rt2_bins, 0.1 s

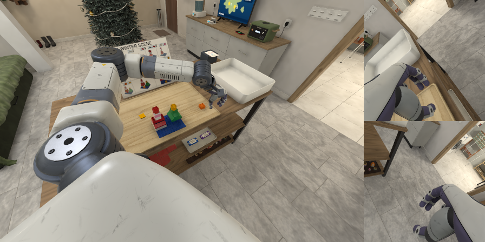R 468 -431 989, 0 0 -100, 99 17 0, 38, tips 15 20 125, 24 73 126, 6 74 125, -10 40 66, -21 39 60. L 569 203 923, 0 0 -100, -92 40 0, 38, tips 15 -20 124, 24 -73 126, 7 -73 125, -10 -40 66, -21 -40 59. Base. Head 40 52. Camera 108 48 1364, 48 40 -78, 64 -77 0

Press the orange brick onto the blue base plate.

0 128 128 128 128 128 128 153 128 128 128 128 128 128 128 128 128 128 128 128 128 128 128 131 133 126 128 128 107 154 128 128 128 128 128 128 128 128 128 128 128 128 128 128 128 128 128 128 128 128
